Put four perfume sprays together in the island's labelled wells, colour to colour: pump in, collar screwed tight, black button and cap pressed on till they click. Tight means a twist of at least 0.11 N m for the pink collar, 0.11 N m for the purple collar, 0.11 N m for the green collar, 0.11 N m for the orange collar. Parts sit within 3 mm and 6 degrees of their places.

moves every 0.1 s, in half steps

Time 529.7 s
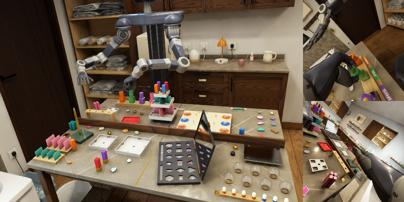C524 R370644652516588456530453417030t556603574i527644597m504653602r483644597l460623585e378618767 L446657659496600504594505465023t514473624i525435626m506434625r490458556l478459551e543620671

L502512502
hold
hold
hold
L502502502
L502504502t502484496i498510497m500507498r500499500
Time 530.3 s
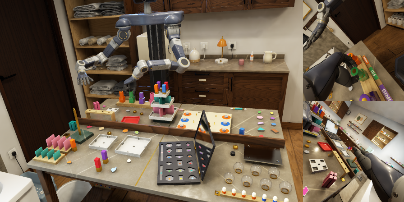C524 R370644652516588456530453417030t556603574i527644597m504653602r483644597l460623585e378618767 L446659659496600504594505466023t514473624i525435626m506434625r490458556l478459551e543620672

Lt501494499i499503499m500502499
L502500502t500501500i500499500m500499500r500501500
Lt500502500i500498500m500498500r500501500
Lt500503500i500497500m500497500
Lt500504500i500496500m500496500
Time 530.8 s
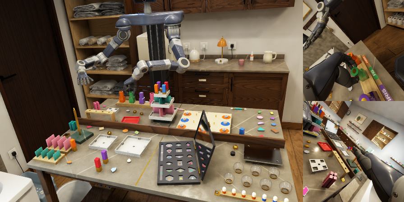C524 R370644652516588456530453417030t556603574i527644597m504653602r483644597l460623585e378618767 L446659659496600504594505465028t514475624i525432626m506432625r490458556l478459551e543621672

Lt501507500i500491500m500492500r500500503l500500503
Li499493500m500494500r500501504l500501503
Lt501503500i499496500r500501507l501502506
Lt500501500l501501504
L502496502r500501504l500500503
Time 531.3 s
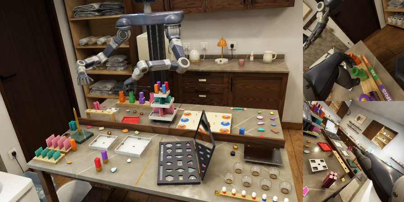C524 R370644652516588456530453417030t556603574i527644597m504653602r483644597l460623585e378618767 L446659659496600504594505466042t515482624i524424626m506425625r490459562l478460556e543621672

L502482502r500500502l500500502
L504468501r500500502
L504476501r500500502l501501502
hold
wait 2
Lt500495500i500506500m500505500
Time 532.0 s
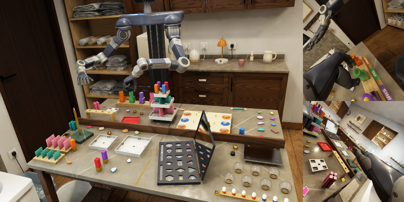C524 R370644652516588456530453417030t556603574i527644597m504653602r483644597l460623585e378618767 L446655659496600504594505466042t515482624i524424626m506425625r490460566l479461559e543619671

hold
Lt500495500i500506500
Lt500496500i500507500m500505500
Lt500496500i500507500
Lt500496500i500507499m500505500
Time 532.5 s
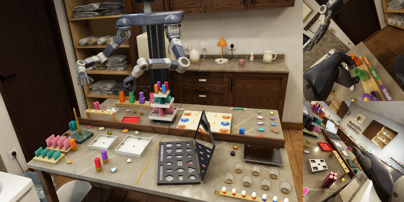C524 R370644652516588456530453417030t556603574i527644597m504653602r483644597l460623585e378618767 L446655659496600504594505466027t515475624i524435626m506432625r490460566l479461559e543619671

Lt500495500i500507499m500505500
Lt500495500i500506500m500505500
Lt500495500m500505500
Lt500495500i500505500m500505500
Lt500495500i500506500m500505500
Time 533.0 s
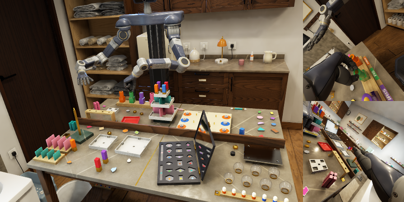C524 R370644652516588456530453417030t556603574i527644597m504653602r483644597l460623585e378618767 L446655659496600504594505466012t515468625i524443626m506440625r490460566l479461559e543619671

Lt500495500i500506500m500505500
Lt500495500i500505500m500505500
Lt500495500m500505500
Lt500495500m500505500
Lt500495500
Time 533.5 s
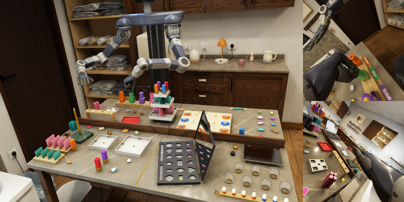C524 R370644652516588456530453417030t556603574i527644597m504653602r483644597l460623585e378618767 L446655659496600504594505466000t515461625i524449626m506447625r490460566l479461559e543619671

L502502502t500496499i499502499m500501499
L502508502t500491497i499504498m500504498r500500498l500499499e502498500
L503514503t501486495i498507497m500506497r500500497l501500497e502500502
L503520503t501489496i498506498m500505498l501500497e501506506
L501530506t501486494i498507497m499506497r500500497l501500497e500510508
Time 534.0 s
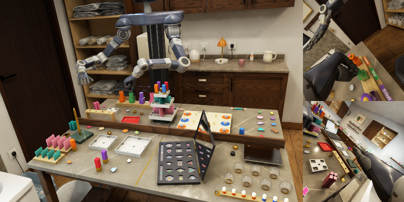C524 R370644652516588456530453417030t556603574i527644597m504653602r483644597l460623585e378618767 L446656659496600504594505466000t515457624i524450625m506450625r490460564l479461558e543619671

L499538506r500500497l501500497
L499540506
Lr500500497l500500498
L497534507l500500498
L499522504r500499497
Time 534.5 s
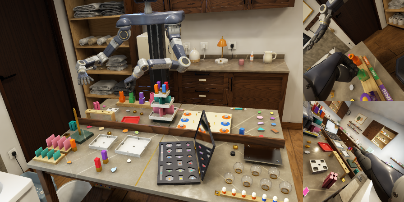C524 R371644652516588456530453417030t556603574i527644597m504653602r483644597l460623585e378618767 L447656659495600504594506466000t515457623i524450625m505451624r490460560l479461554e543619671

L498508502l500499498
L498496502
L500490502t501490496i498504498m500502498l500499500
Lt500504500i500493501m501491501r500500502l500500502
Lt500520501i502480501m501479501r500501506l500501505
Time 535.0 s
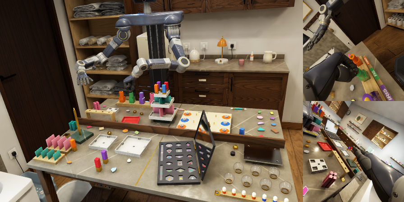C524 R370644652516588456530453417030t556603574i527644597m504653602r483644597l460623585e378618767 L446655659497600504594505465000t515456623i524449625m506449624r490459558l479460552e543619670

Lt500525501i500477500m501479501
L502498502t500521501i500481499m500482500
Li499490499m500491500r500500502l500500502
Lr500500502
Ll500500502
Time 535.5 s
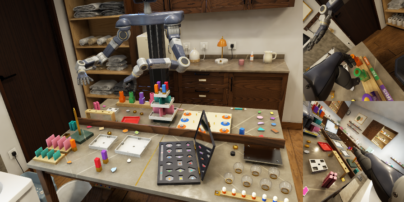C524 R370644652516588456530453417030t556603574i527644597m504653602r483644597l460623585e378618767 L446655659496600504594505466041t515481624i524425625m506425625r490460564l478461557e543619670

Lr500500502
hold
L502504502l501500501
L500514502
L501520504t500495500i500504500m500505500
L501520504
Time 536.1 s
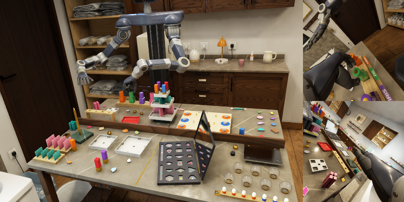C524 R370644652516588456530453417030t556603574i527644597m504653602r483644597l460623585e378618767 L446658660496600504594505465041t515481624i524425625m506425625r490460566l479461560e543620671

L500516502
Lt500496500i500504500m500505500
hold
Lt500497500i500504500m500505500
L502496502t500496500i500504500m500505500
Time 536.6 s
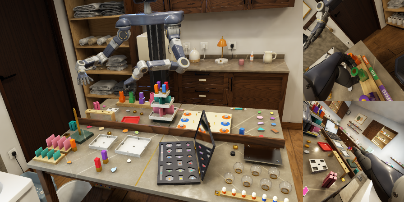C524 R370644652516588456530453417030t556603574i527644597m504653602r483644597l460623585e378618767 L446660660496600504594505465029t515475624i524431625m506432625r490460566l479461560e542621672

L502490502t500501500m499500500
L502490502i500504501m500499500
L502494502t500499500i499499501m500501500
Lt500492499i499501500m500505499r500499499l500500499
Lt501486497i499504498m500507498r500500497l500500497
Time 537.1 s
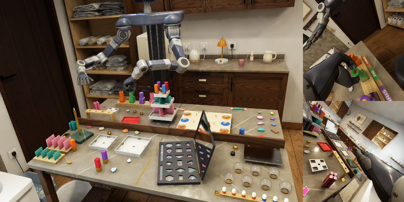C524 R370644652516588456530453417030t556603574i527644597m504653602r483644597l460623585e378618767 L446658660496600504594505466028t515476625i524434626m506433626r490460566l479461560e542620672

Lt501485496i499506498m500508497
Lt501485496i499506498m500509497r500500497
L502500502r500500497l501499498
L502504502t500486497l501499498
L502508502r500500497l501499498
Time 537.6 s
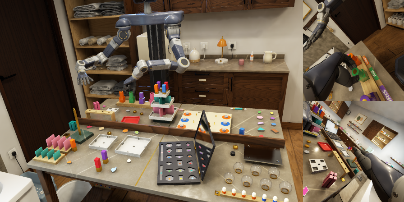C524 R370644652516588456530453417030t556603574i527644597m504653602r483644597l460623585e378618767 L446659660496600504594505466024t516474624i523435625m506435626r491460561l479460555e542620672

Lt500485496r500500497l500500498
Lt500492498i500503499m500504498r500500499l500500499
L502506500t500499500i500499500m500499500r500500501l500500501
L502506500500498500500t500501500i500498500m500498500
Lt500503500i500497500m500497500
